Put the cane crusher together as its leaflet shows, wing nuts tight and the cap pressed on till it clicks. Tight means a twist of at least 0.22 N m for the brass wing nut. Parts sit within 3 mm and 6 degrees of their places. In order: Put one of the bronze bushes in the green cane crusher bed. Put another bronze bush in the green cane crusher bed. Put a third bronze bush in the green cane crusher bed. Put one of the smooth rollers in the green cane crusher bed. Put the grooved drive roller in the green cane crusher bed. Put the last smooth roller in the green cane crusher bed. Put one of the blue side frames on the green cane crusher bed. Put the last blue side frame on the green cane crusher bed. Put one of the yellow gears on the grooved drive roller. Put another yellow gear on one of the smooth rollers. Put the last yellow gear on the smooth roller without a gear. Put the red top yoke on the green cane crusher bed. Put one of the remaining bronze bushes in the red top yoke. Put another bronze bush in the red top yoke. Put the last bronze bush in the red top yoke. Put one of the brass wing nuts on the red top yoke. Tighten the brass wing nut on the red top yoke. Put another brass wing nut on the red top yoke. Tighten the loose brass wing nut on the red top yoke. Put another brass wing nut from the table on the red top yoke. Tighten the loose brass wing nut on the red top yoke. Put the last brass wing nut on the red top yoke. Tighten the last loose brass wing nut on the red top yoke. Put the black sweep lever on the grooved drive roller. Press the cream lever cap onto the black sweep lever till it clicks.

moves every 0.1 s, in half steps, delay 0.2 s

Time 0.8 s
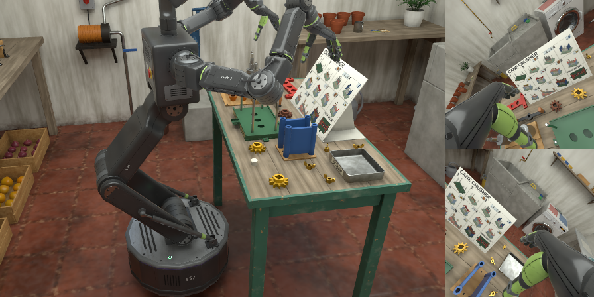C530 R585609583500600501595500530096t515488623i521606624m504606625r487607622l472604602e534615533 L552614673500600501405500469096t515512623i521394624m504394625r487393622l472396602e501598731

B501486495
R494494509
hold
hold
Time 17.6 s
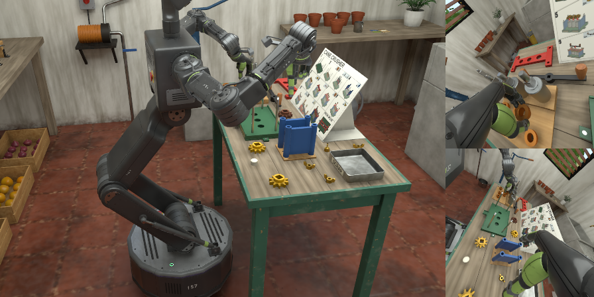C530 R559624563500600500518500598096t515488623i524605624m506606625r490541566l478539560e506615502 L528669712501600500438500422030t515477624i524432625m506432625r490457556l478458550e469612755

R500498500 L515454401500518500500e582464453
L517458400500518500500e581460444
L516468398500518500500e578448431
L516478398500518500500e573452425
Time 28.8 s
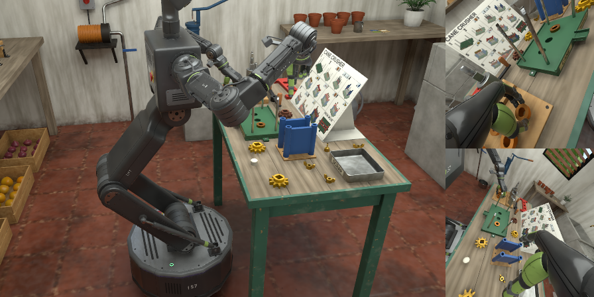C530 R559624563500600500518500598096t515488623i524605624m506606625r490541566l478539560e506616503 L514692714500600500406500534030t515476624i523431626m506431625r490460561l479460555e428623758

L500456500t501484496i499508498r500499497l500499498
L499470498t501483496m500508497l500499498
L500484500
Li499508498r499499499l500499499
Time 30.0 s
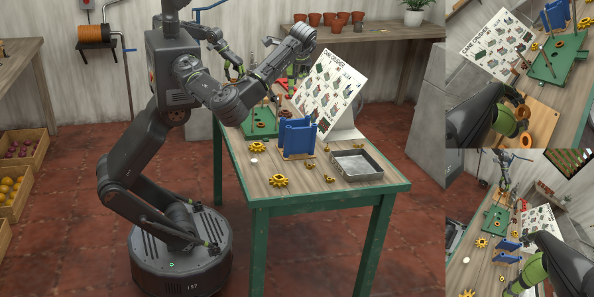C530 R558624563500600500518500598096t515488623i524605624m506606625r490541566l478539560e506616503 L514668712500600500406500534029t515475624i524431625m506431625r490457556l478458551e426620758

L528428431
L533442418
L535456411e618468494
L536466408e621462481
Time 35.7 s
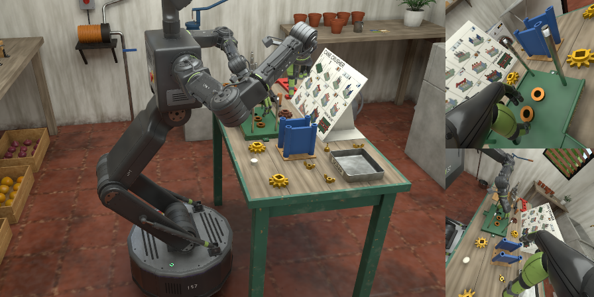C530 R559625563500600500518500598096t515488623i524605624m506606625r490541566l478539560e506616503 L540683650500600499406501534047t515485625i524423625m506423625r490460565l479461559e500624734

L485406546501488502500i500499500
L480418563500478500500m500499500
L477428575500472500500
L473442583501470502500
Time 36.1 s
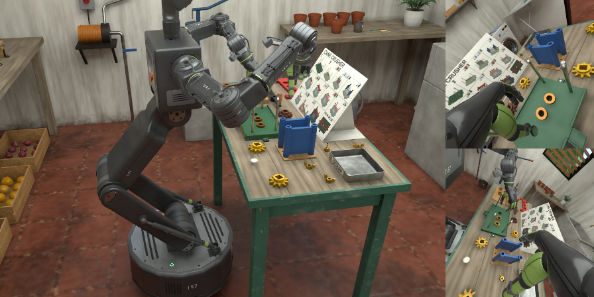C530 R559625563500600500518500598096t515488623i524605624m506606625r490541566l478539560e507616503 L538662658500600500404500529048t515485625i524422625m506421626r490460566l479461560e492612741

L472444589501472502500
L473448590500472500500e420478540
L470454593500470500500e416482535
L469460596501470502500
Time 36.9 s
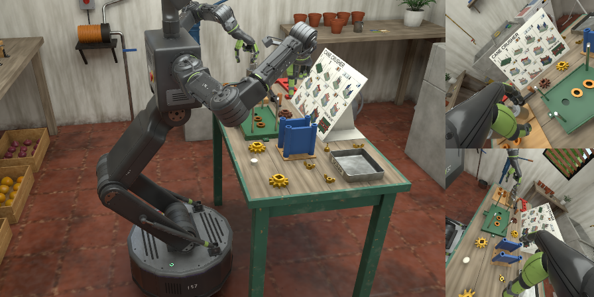C530 R559624563500600500518500598096t515488623i524605624m506606625r490541566l478539560e506616503 L525642696500600499401500485048t515485625i524422625m506422626r490460566l479461560e457608757

L469534596501468502500
L470546590500470500500
L472554586500472500500
L473558583500472500500
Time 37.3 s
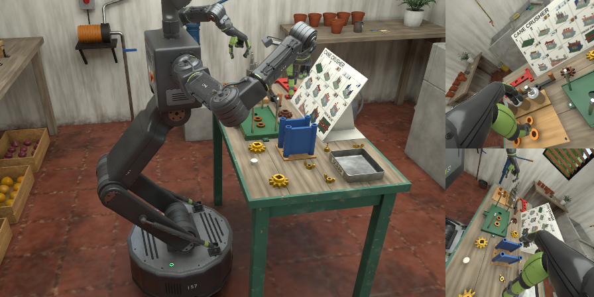C530 R559624563500600500518500598096t515488623i524605624m506606625r490541566l478539560e506616503 L518647717500600499408500461048t515485625i524422625m506422626r490460566l479461560e438615759

L474562582502472499500
L475562579503472500500
L475562579501472502500
L475564579500472500500
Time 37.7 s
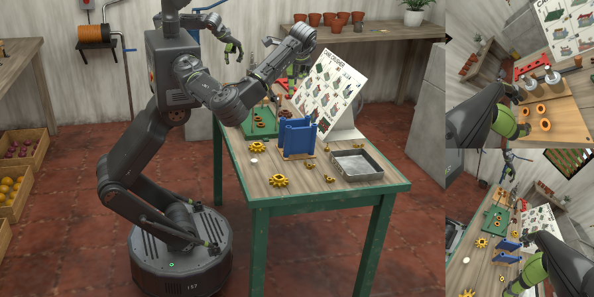C530 R558624563500600500518500598096t515488623i524605624m506606625r490541566l478539560e506616503 L512660736500600500418500443048t515485625i524422625m506422626r490460566l479461560e423620757

L479568566502476499500
L483572548502482499500
L491564524
L496548508500498500500
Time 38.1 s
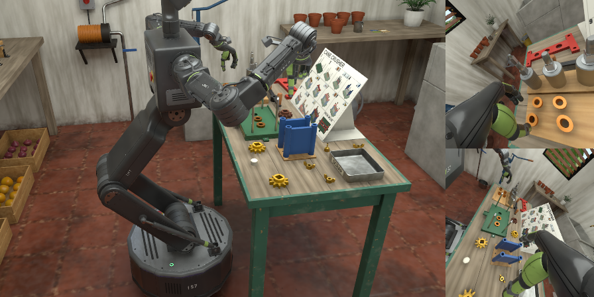C530 R558624563500600500518500598096t515488623i524605624m506606625r490541566l478539560e506616503 L507675751500600500430500428048t515485625i524422625m506422626r490460566l479461560e416620755

L500526500
hold
hold
hold
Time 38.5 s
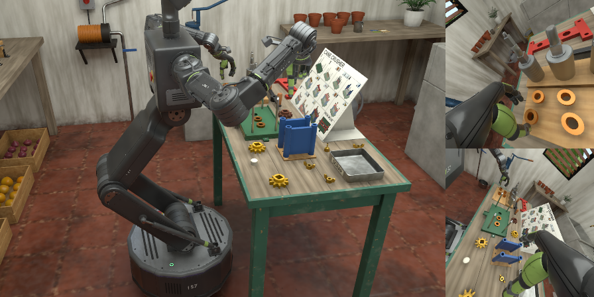C530 R558624563500600500518500598096t515488623i524605624m506606625r490541566l478539560e506616503 L506684753500600500432500427048t515485625i524422625m506422626r490460566l479461560e417620755

hold
hold
L502498499
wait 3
L498514501
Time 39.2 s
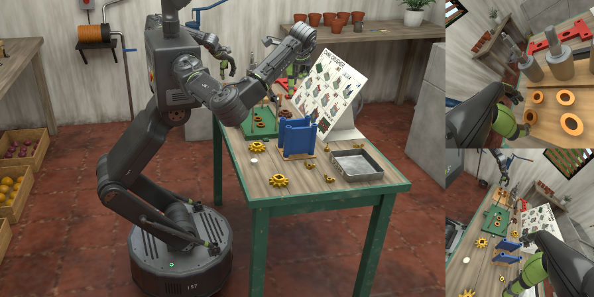C530 R558624563500600500518500598096t515488623i524605624m506606625r490541566l478539560e506616503 L507684753500600500432500427048t515485625i524422625m506422626r490460566l479461560e417621755

L496528501
L494536502
L496536501
L497534500
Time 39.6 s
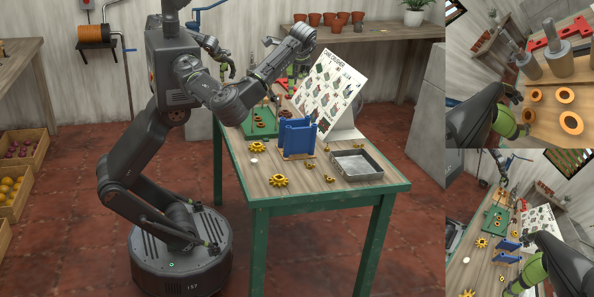C530 R558624563500600500518500598096t515488623i524605624m506606625r490541566l478539560e506616503 L506689753500600500432500427048t515485625i524422625m506422626r490460566l479461560e418621756

L499528498
L500514500
L500504500
hold
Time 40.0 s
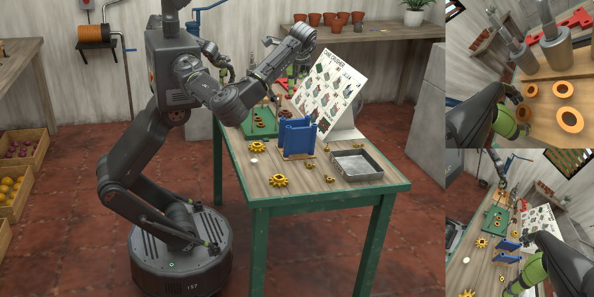C530 R558624563500600500518500598096t515488623i524605624m506606625r490541566l478539560e506616503 L506695753500600500432500427048t515485625i524422625m506422626r490460566l479461560e420621756

Lt500494500i500505501m500505500
hold
Li500505500m500505500
Lt500495500i500507500m500505500
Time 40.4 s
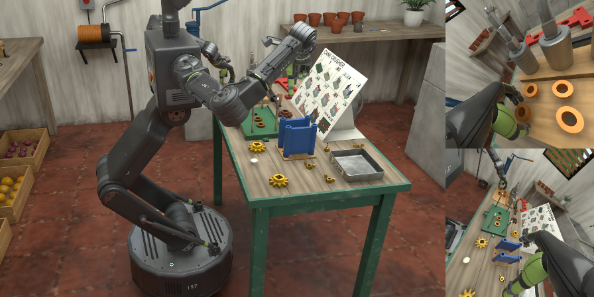C530 R558624563500600500518500598096t515488623i524605624m506606625r490541566l478539560e506616503 L506695753500600500432500427041t515481625i524425626m506425626r490460566l479461560e420621756

Lt500495500i500507500m500505500
Lt500498500i500506500m500505500
Lt500501499i500502499m500506499
Lt500494499i500504499m500502499
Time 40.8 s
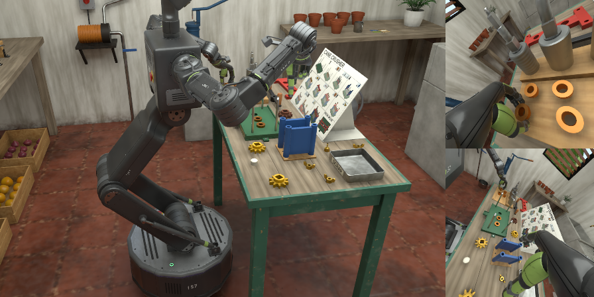C530 R558624563500600500518500598096t515488623i524605624m506606625r490541566l478539560e506616503 L506695753500600500432500427033t515478625i524431626m506431626r490460566l479461560e420621756

Lt501485497i499506498m500503498r500500498l500499498
Lt501480495i499508498m500504498r500500497l501500497
Lt501485497i499507499l501499497
Li499508498r500500497l501499497
L500494500m500506498r500500497
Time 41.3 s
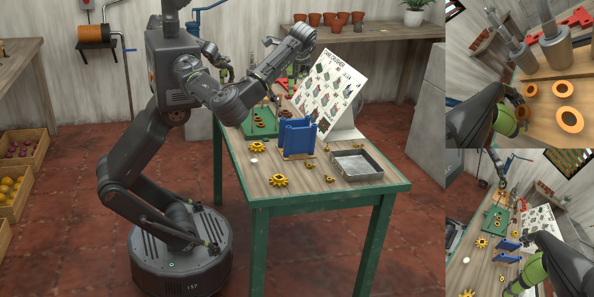C530 R558624563500600500518500598096t515488623i524605624m506606625r490541566l478539560e506616503 L506695753500600500432500427030t515476624i524431626m506431625r490460564l479461557e420621756

L500484500l500500498
L500472500r500500497l500500498
L500460500e488502494
L500450500t502485496r500499497l500499498e485502494
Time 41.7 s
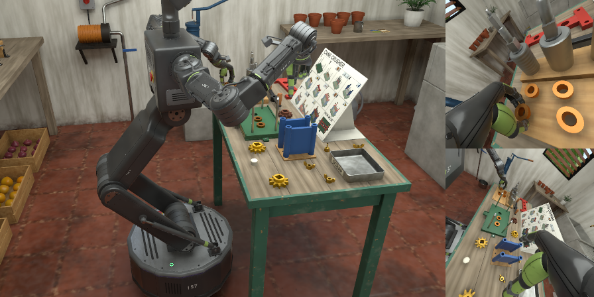C530 R558624563500600500518500598096t515488623i524605624m506606625r490541566l478539560e506616503 L506693753500600500432500427030t515476624i524432625m506431625r490460561l479460555e418621756

L500456500t502484496i499509498m500507498l500499498e488500494
L500468500t502482496i499510498e495498496
L500484500m500508498r499499499l500499498e498500497
L500494500r499499499e500500497
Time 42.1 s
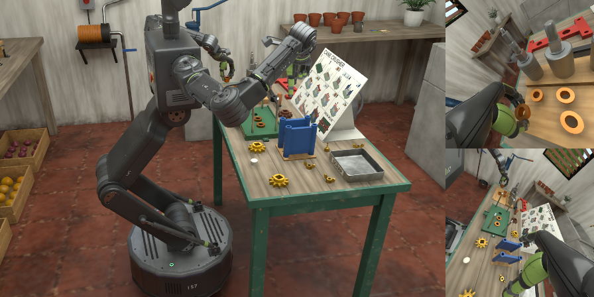C530 R558624563500600500518500598096t515488623i524605624m506606625r490541566l478539560e507616503 L506684753500600500432500427030t515476624i524432626m506431625r490459558l479459552e416621755

Le502500499
hold
L500494500t502482495r500498499
L500476500
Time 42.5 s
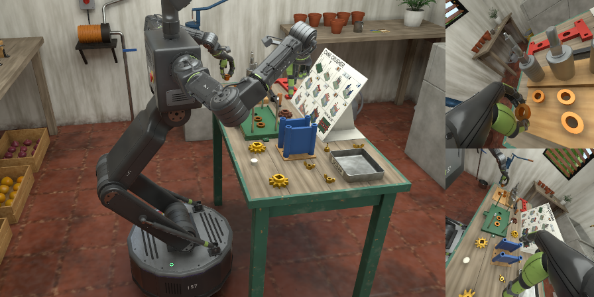C530 R558624563500600500518500598096t515488623i524605624m506606625r490541566l478539560e506616503 L506683753500600500432500427030t515476625i524432626m506431625r490458556l478458551e416621755

L502452499
L510426490
L519410478
L536418458500502500500
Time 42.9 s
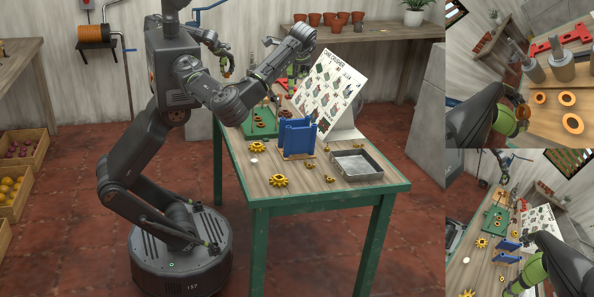C530 R558624563500600500518500598096t515488623i524605624m506606625r490541566l478539560e506616503 L506676753500600500432500427029t515476624i525432626m506431625r490457556l478458551e416621755

L552436439500504500500
Re498500501 L562460426501504502500e604480519
L566478418501504502500
L565484416500504500500
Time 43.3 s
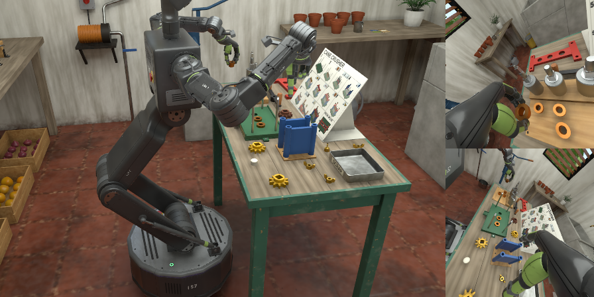C530 R558624563500600500518500598096t515488623i524605624m506606625r490541566l478539560e506616503 L515660742501600500431500428029t515476624i525432626m506431625r490457556l478458550e432619759

L558488411498504501500
R497498500 L551486409500504500500t503482496i498511497
L545486404500504500500e614478475
L535486401500504500500e610472463
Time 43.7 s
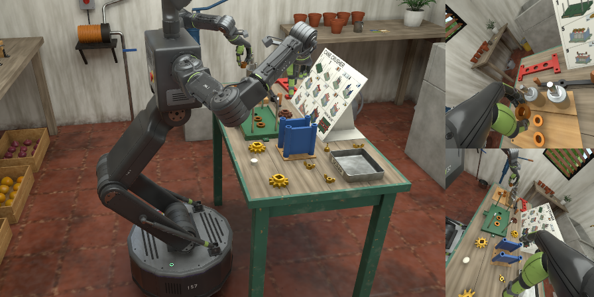C530 R559624563500600500518500598096t515488623i524605624m506606625r490541566l478539560e506616503 L529657724500600500429500430029t515476624i525432626m506431625r490457556l478458550e458614758

L527486397499504498500
L517488397499506498500
L509486393e595466436
L502486396500504500500e582440429
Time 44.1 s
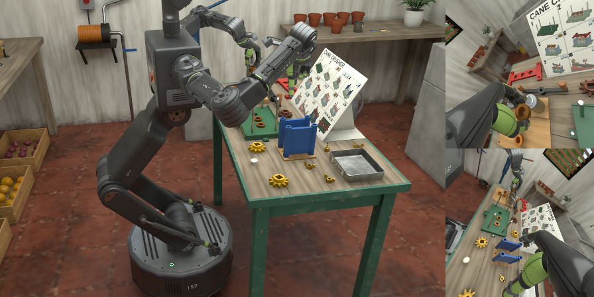C530 R559625563500600500518500598096t515488623i524605624m506606625r490541566l478539560e507616503 L537655701500600500426500432029t516476625i524432626m506432625r490457556l478458550e481609748

L496490395500504500500e570422420
L494506402500504500500e563440418
L495526411500504500500e563478420
L496550435e554514439
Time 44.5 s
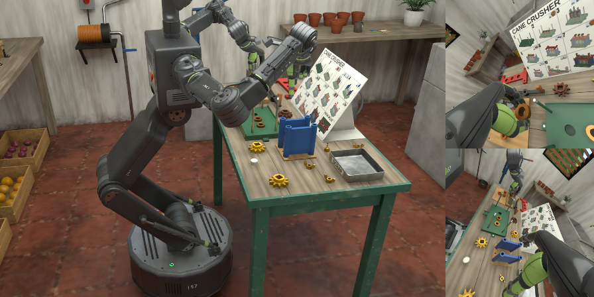C530 R559624563500600500518500598096t515488623i524605624m506606625r490541566l478539560e506616503 L538653678500600500424500435029t516476625i524432626m506432625r490457556l478458550e498596731

L497570460e543536458
L497580482e531544474
L496582495
L494584499
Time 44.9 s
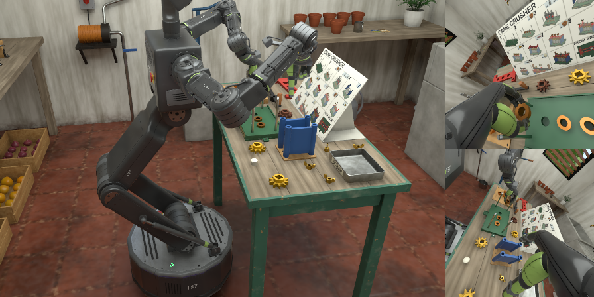C530 R559625563500600500518500598096t515488623i524605624m506606625r490541566l478539560e507616503 L538666665500600500423500436029t517476625i524432626m506432625r490457556l478458550e508602721

L496582501
L497566500
L498548501499502498500t501482495
L497524502
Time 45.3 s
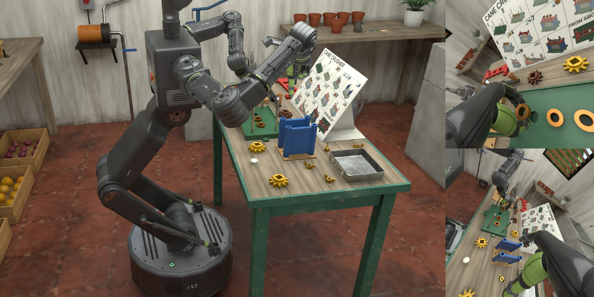C530 R559624563500600500518500598096t515488623i524605624m506606625r490541566l478539560e507616503 L538684665500600500423500436029t516476625i524432626m506432625r490457556l478458550e511613720

L497506502500500500500
hold
hold
hold
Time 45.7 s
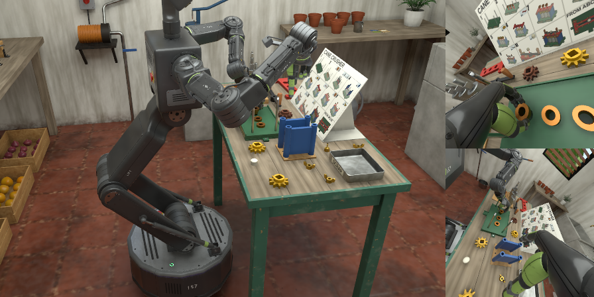C530 R559624563500600500518500598096t515488623i524605624m506606625r490541566l478539560e507616503 L538689665500600500423500436029t516476625i524432626m506432625r490457556l478458550e511616719

hold
L497496502
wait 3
L496500501
L494504502499500498500t500482495m500507497
L496510501e502504496
L496514501e504504495
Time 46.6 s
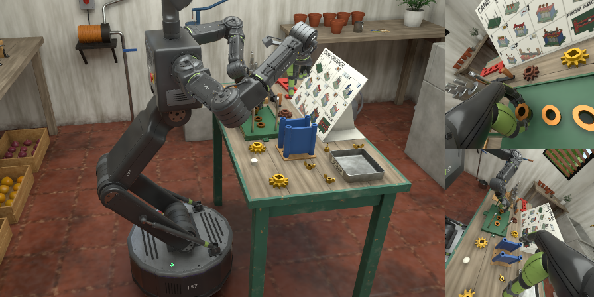C530 R559624563500600500518500598096t515488623i524605624m506606625r490541566l478539560e507616503 L537690665500600500423500436029t516476625i524432626m506432625r490457556l478458550e511616720

hold
L498502501
hold
hold
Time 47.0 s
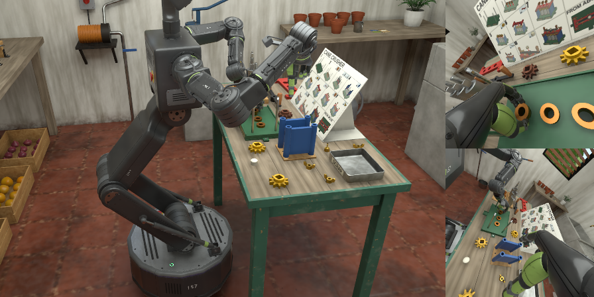C530 R559624563500600500518500598096t515488623i524605624m506606625r490541566l478539560e506616503 L537692665501600500423500436029t515476624i524432626m506431625r490457556l478458550e511617719

L497502502
L498508501
L498512501
L498510501t501487497i499508498m500506498
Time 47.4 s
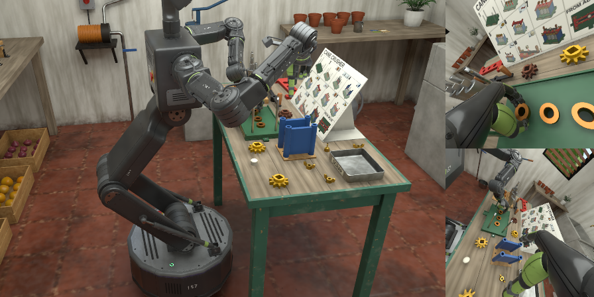C530 R559624563500600500518500598096t515488623i524605624m506606625r490541566l478539560e506616503 L537693665501600500423500436029t515476624i524432626m506431625r490457556l478458550e512618719

L498506501t500495499i500503499m500502499
Lt500501500i500498500m500499500
Lt500503500i500496500m500497500
Lt501505500i500494500m500495500
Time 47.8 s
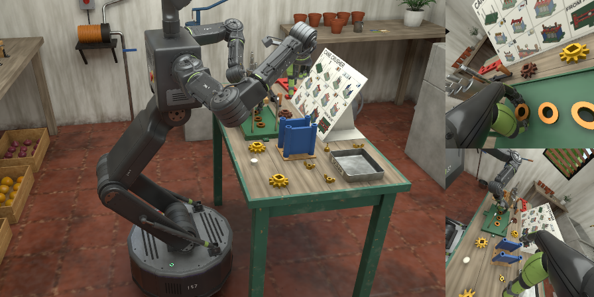C530 R558624563500600500518500598096t515488623i524605624m506606625r490541566l478539560e506616503 L537694665501600500423501436030t515477624i524432625m507431625r490457556l478458550e512618719

Lt501509500i500489500m500491500r500502503l500502504
Lt501509500i499489500m500491500r500501503l500501503
Lt501509500i499490500m500492500r500502506l501502506
Lt500506500m500494500r500501503l501501503
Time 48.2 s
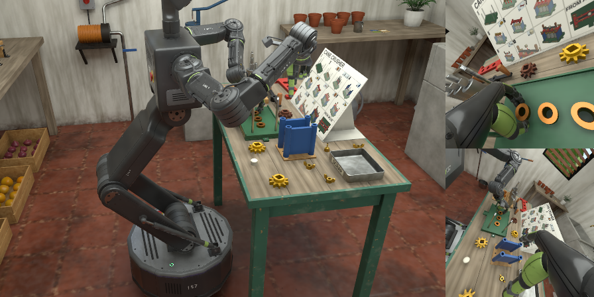C530 R559624563500600500518500598096t515488623i524605624m506606625r490541566l478539560e506616503 L538694664501600500423501436041t515481624i524426625m506425625r490458557l478459552e512618719

Lr500503504l500500502
Lt500496500i500500501m500500501r500501505l500500504
Lt500489499i500504500m500505500r500500503l500500502
Lt501482498i500508499m500508499r500499499l501500499
